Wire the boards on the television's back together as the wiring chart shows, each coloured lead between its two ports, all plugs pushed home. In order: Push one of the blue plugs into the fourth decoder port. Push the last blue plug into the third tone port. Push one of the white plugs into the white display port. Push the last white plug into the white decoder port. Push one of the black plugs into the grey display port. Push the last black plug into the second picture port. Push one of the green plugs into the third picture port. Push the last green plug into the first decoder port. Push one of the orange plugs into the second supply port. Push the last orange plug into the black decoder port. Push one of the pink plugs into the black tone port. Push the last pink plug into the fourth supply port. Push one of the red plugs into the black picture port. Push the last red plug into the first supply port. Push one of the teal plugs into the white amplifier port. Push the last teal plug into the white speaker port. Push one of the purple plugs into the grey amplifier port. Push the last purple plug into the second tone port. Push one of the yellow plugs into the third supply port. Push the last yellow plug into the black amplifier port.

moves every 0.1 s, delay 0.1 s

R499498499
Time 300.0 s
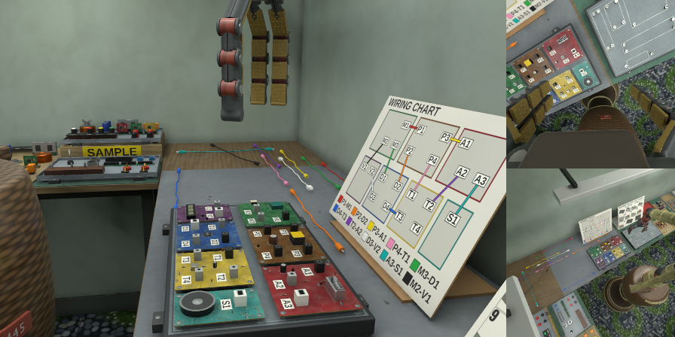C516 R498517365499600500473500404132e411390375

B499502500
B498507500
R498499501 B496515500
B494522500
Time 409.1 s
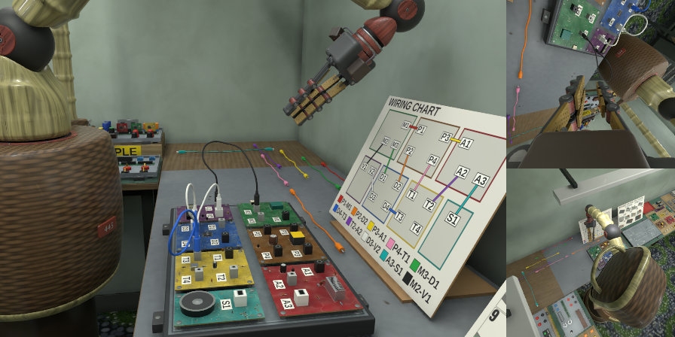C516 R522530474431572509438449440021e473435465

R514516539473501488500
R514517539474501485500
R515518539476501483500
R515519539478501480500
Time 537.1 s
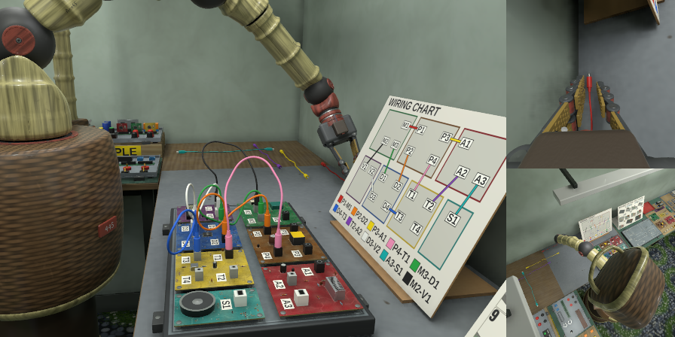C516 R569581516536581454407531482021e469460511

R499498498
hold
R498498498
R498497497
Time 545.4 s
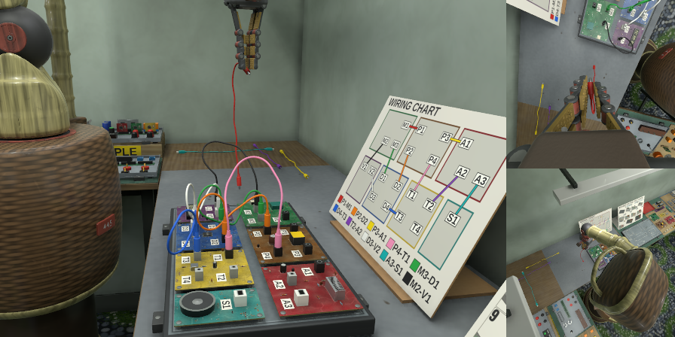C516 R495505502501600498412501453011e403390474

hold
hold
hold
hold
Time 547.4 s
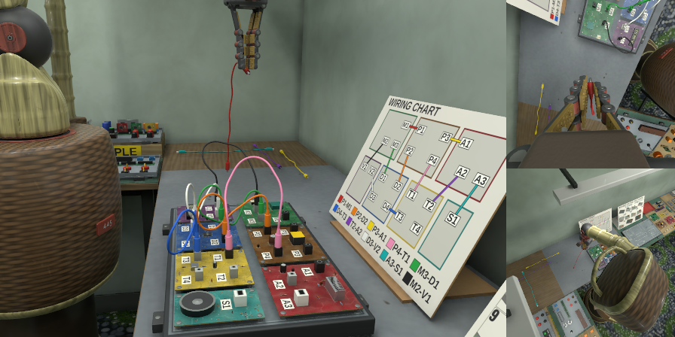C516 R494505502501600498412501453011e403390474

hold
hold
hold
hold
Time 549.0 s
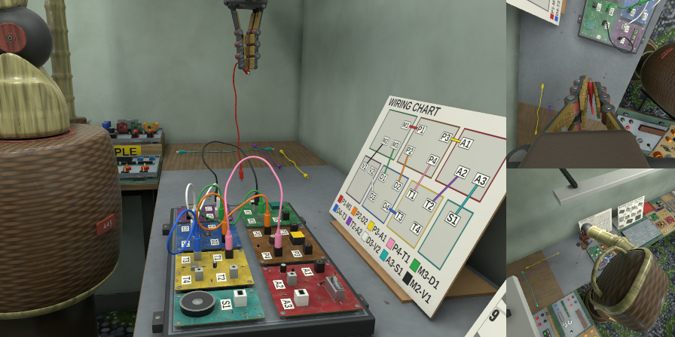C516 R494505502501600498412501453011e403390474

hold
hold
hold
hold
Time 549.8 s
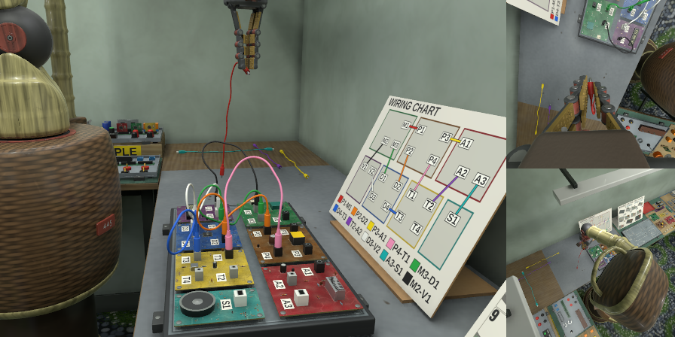C516 R494505502501600498412501453011e403390474

hold
hold
hold
hold
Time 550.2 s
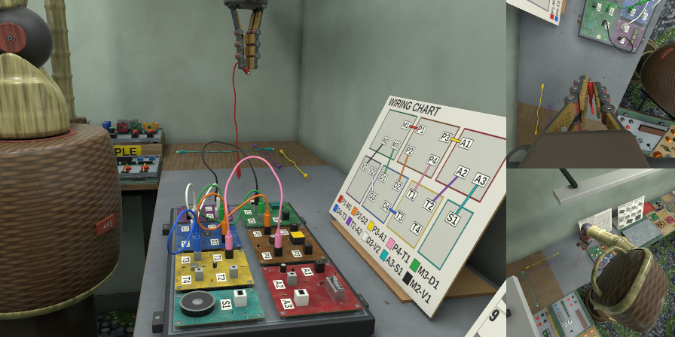C516 R494505502501600498412501453011e403390474

hold
hold
hold
hold
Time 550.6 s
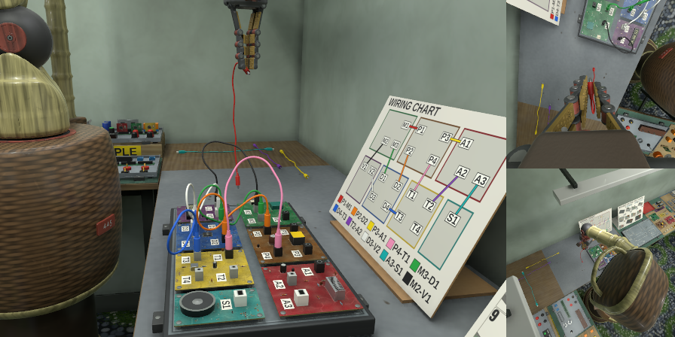C516 R494505502501600498412501453011e403390474

hold
hold
hold
hold
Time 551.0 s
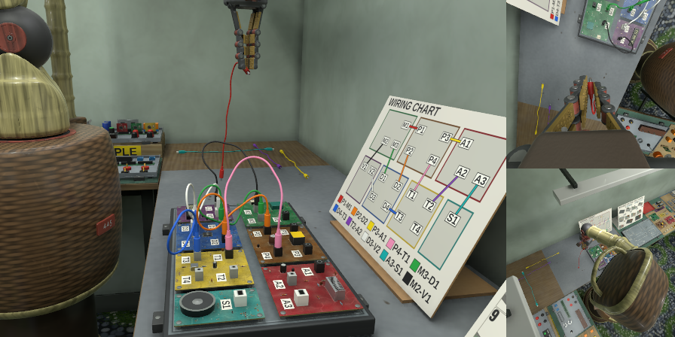C516 R494505502501600498412501453011e403390474

hold
hold
hold
hold
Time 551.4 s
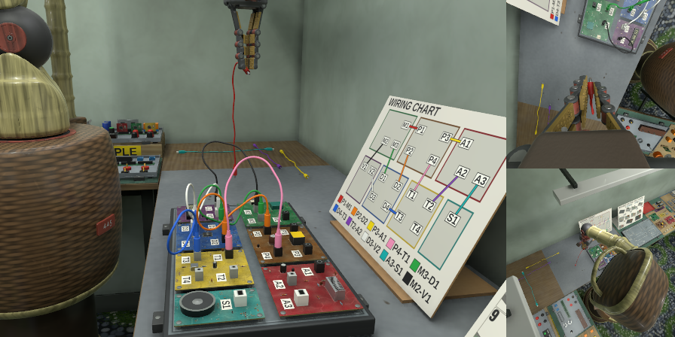C516 R494505502501600498412501453011e403390474

hold
hold
hold
hold
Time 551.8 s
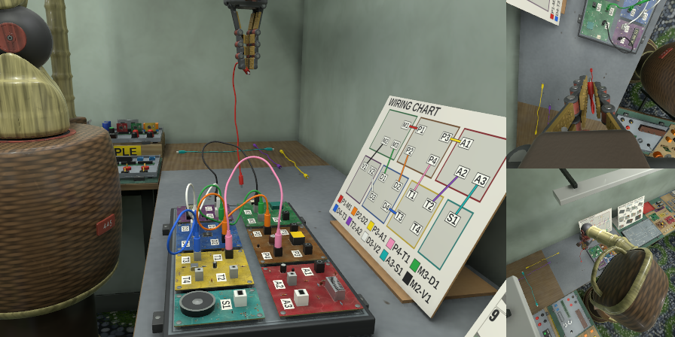C516 R494505502501600498412501453011e403390474

hold
hold
hold
hold
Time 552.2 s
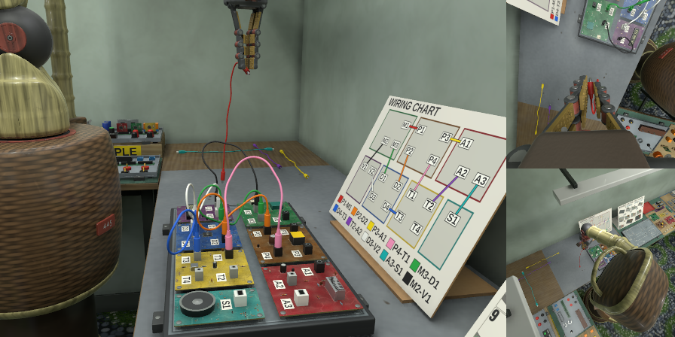C516 R494505502501600498412501453011e403390474

hold
hold
hold
hold
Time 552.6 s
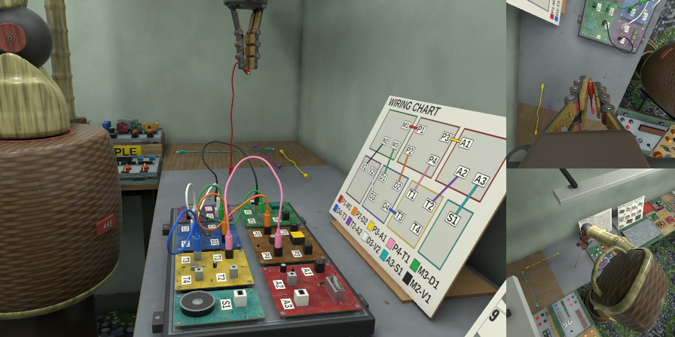C516 R494505502501600498412501453011e403390474

hold
hold
hold
hold
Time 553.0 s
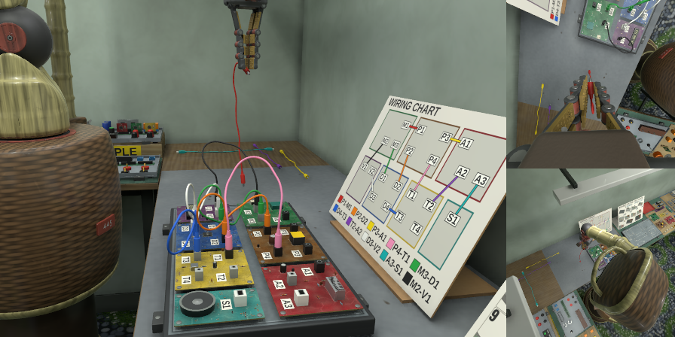C516 R494505502501600498412501453011e403390474

hold
hold
hold
hold
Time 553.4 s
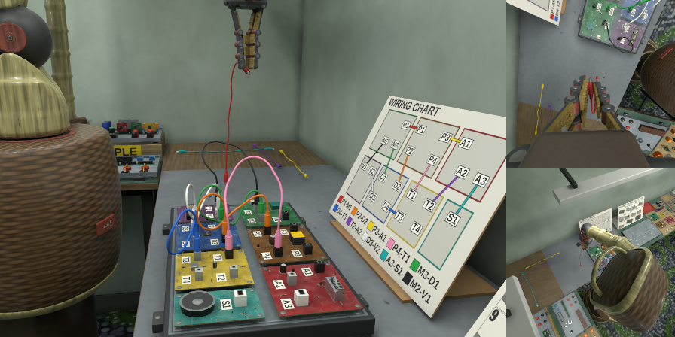C516 R494505502501600498412501453011e403390474

hold
hold
hold
hold
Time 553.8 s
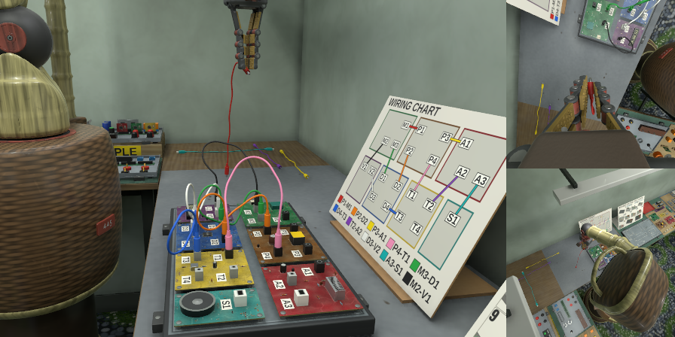C516 R494505502501600498412501453011e403390474

hold
hold
hold
hold
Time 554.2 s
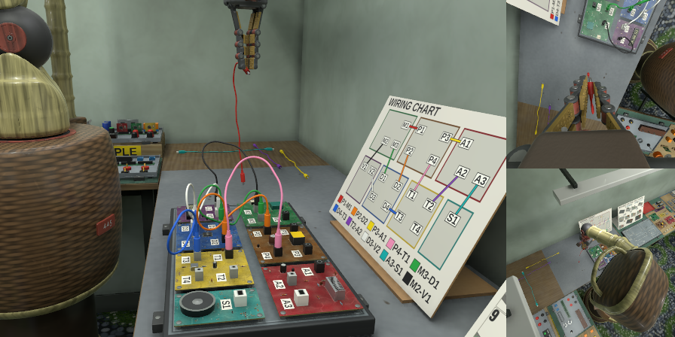C516 R494505502501600498412501453011e403390474

hold
hold
hold
hold
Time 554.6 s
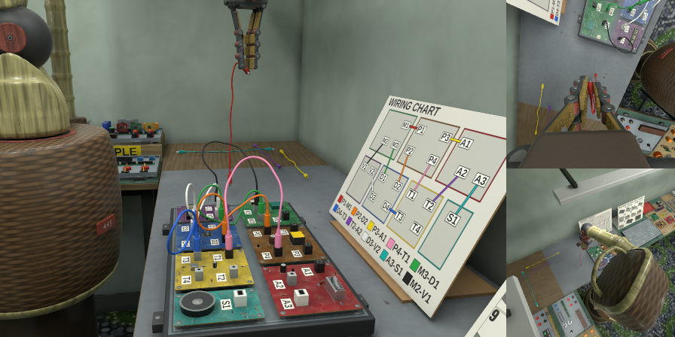C516 R494505502501600498412501453011e403390474

hold
hold
hold
hold
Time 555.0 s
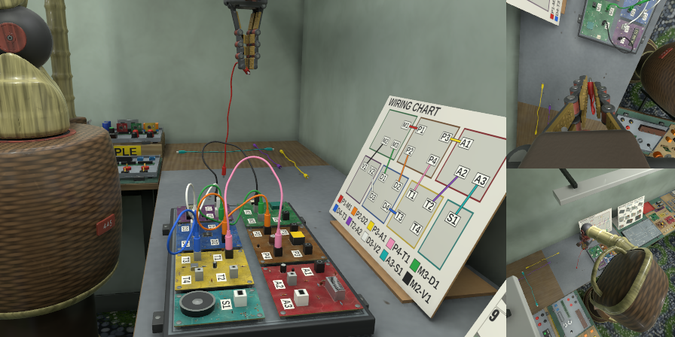C516 R494505502501600498412501453011e403390474

hold
hold
hold
hold
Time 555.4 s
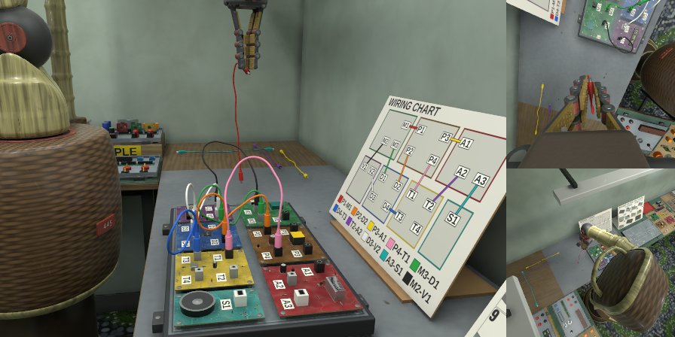C516 R494505502501600498412501453011e403390474

hold
hold
hold
hold
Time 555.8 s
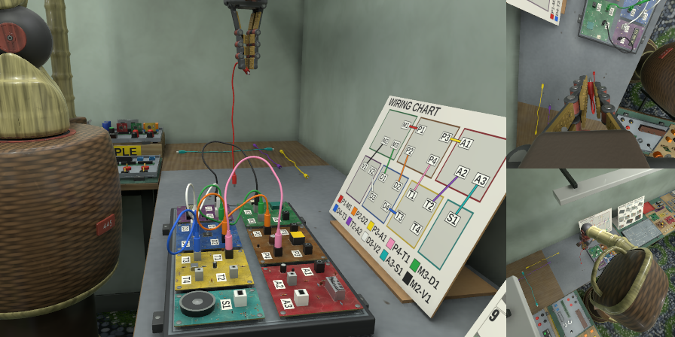C516 R494505502501600498412501453011e403390474

hold
hold
hold
hold
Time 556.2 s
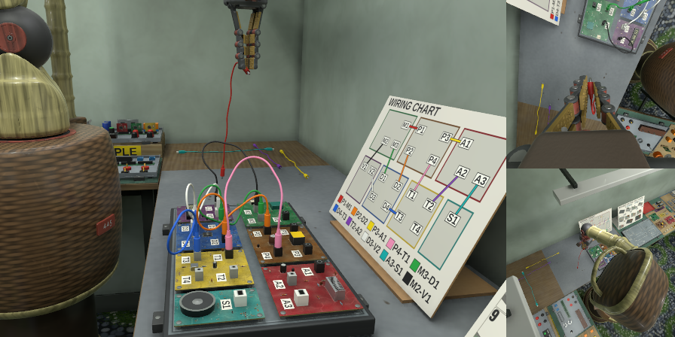C516 R494505502501600498412501453011e403390474

hold
hold
hold
hold
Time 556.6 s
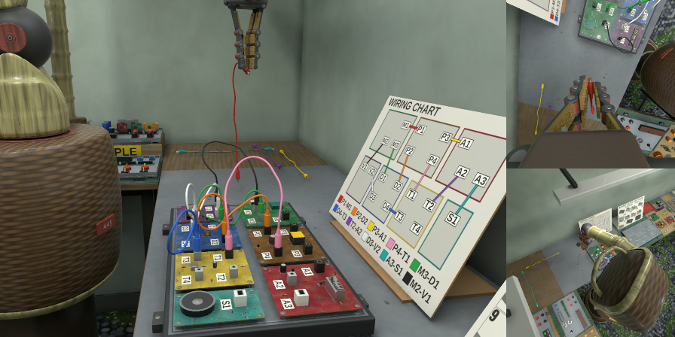C516 R494505502501600498412501453011e403390474

hold
hold
hold
hold
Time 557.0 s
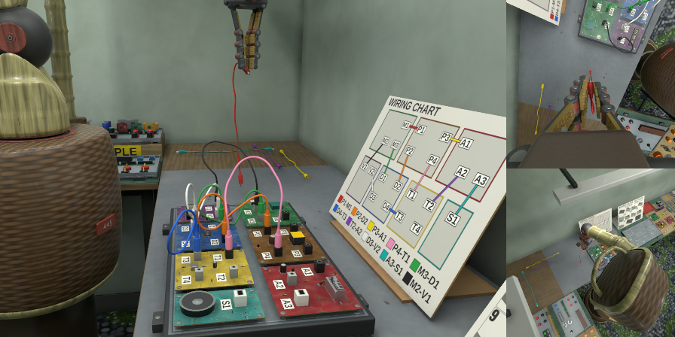C516 R494505502501600498412501453011e403390474

hold
hold
hold
hold
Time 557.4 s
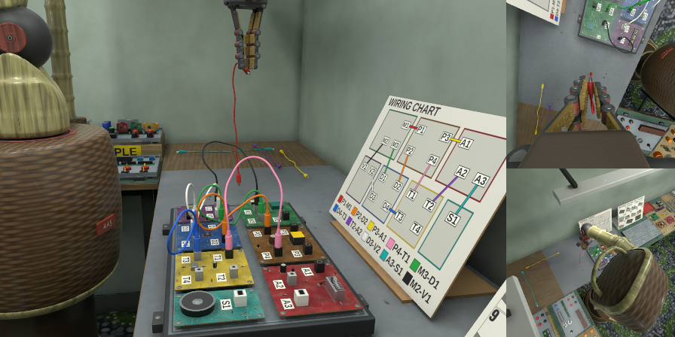C516 R494505502501600498412501453011e403390474

hold
hold
hold
hold
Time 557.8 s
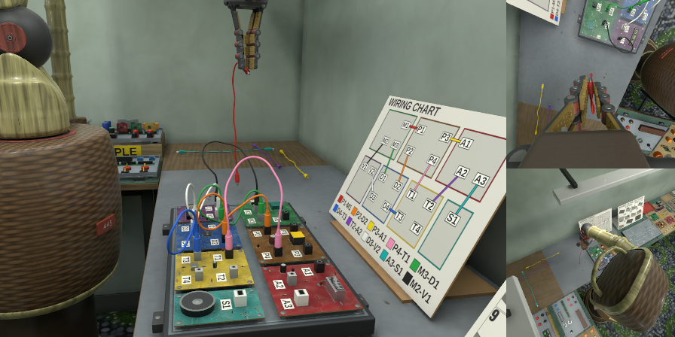C516 R494505502501600498412501453011e403390474

hold
hold
hold
hold
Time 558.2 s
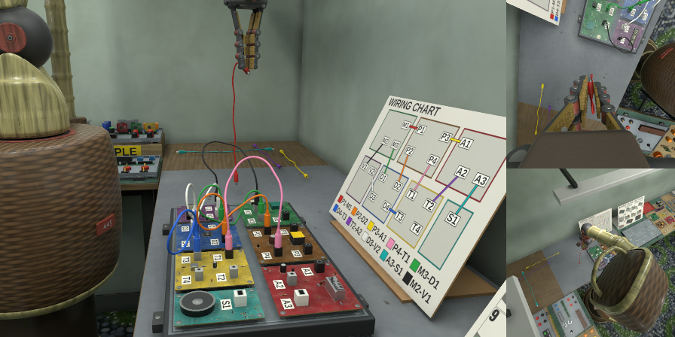C516 R494505502501600498412501453011e403390474

hold
hold
hold
hold
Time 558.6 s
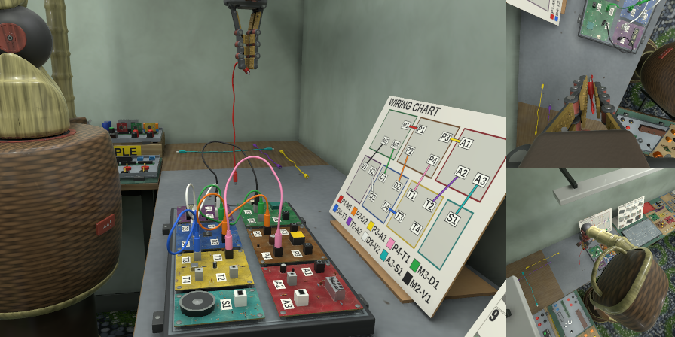C516 R494505502501600498412501453011e403390474

hold
hold
R495504505
R492510511
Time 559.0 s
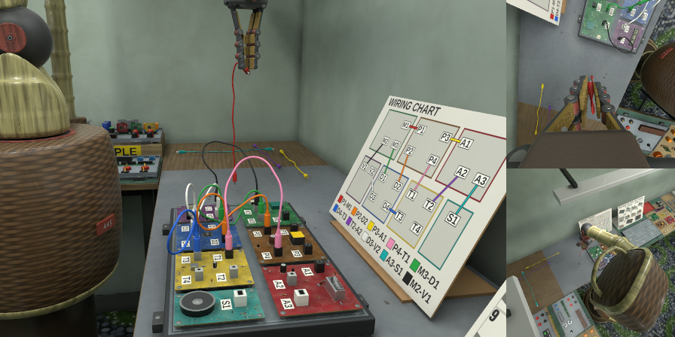C516 R494505502501600498412501453011e403390474

R493516510
R497518502
R503518487
R510517473
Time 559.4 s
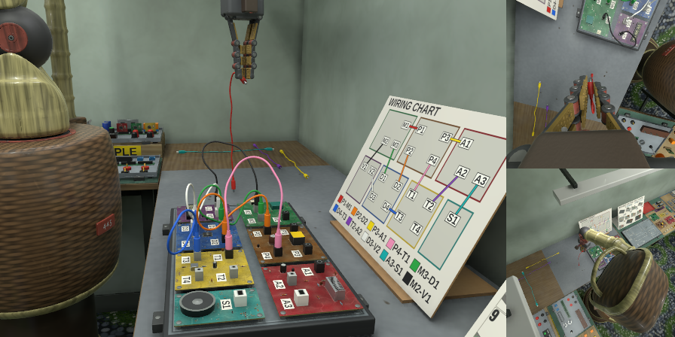C516 R493511505501600498412500453011e405391475

R514520464501500502500
R516524461501500505500
R518529461504501513500
R519531462507501520500
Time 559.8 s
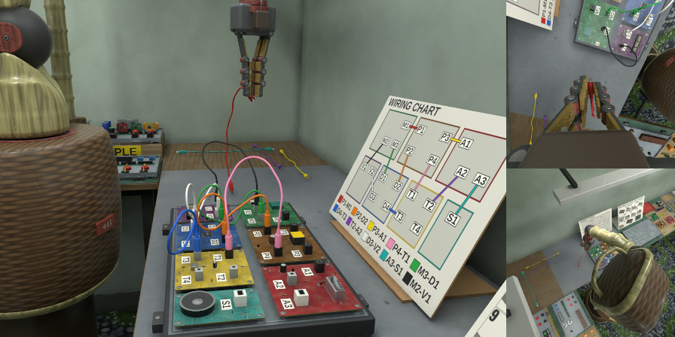C516 R498521492497600500412497453011e414394473

R518532463512501522500
R516530464517501521500
R512528465521502518500
R511527466524503515500
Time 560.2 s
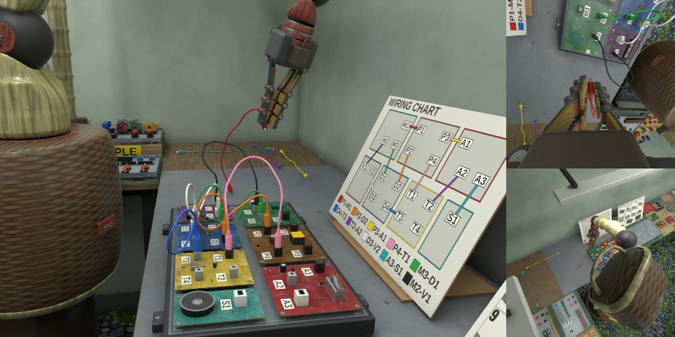C516 R507535476466592518415478452011e445409465

R510527467527503511500
R511528467528504508500
R511529467528506504500
R509531468527506501500
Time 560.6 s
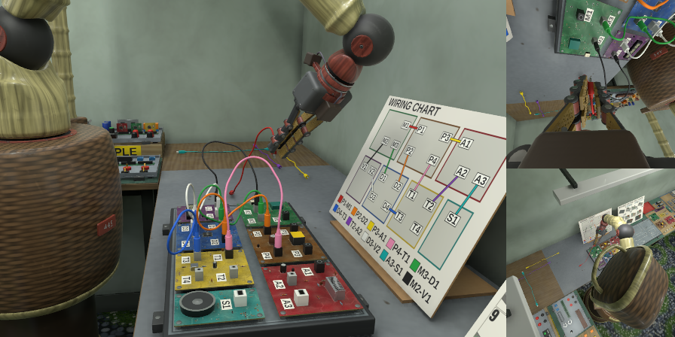C516 R513548461452570552417482447011e466433445

R507532473520505499500
R506532480513504499500
R504526489
R501520494501501499500
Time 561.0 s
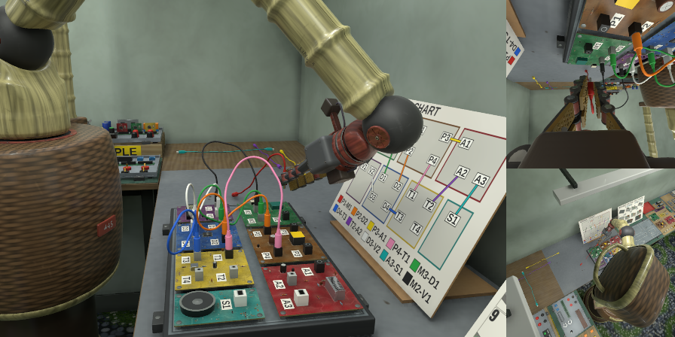C516 R517562449456549575413497450011e474458428

R500509499
R499502501
hold
hold
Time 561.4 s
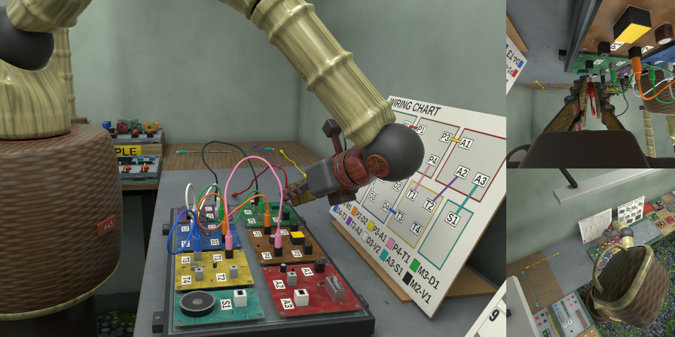C516 R518568447457549576413499451011e475463426

hold
hold
hold
R499498501
hold
